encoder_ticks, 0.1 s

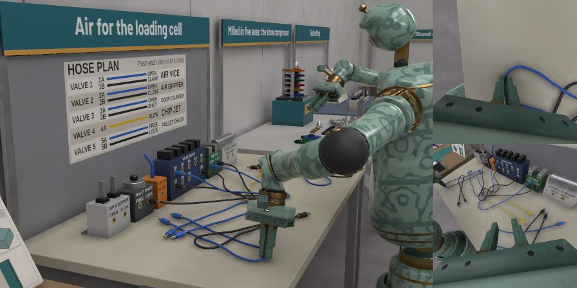R joints 123 101 -100 103 -77 86 -79, 433 -442 267, 44 62 -64, 81 -58 0, 28. L joints 70 82 -87 130 89 -97 -19, 346 397 19, 4 21 -98, 98 -20 0, 5. Torso joints 274. Base. Camera -22 1547 532, 39 -90 -20, -92 -40 0
3449,3192,911,3215,1178,3022,1152,28,2845,2986,1061,3531,3059,946,1830,5,274,0,0,2048

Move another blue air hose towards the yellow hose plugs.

3449,3192,911,3214,1178,3022,1151,28,2881,3003,1091,3556,3137,879,1840,0,274,0,0,2048
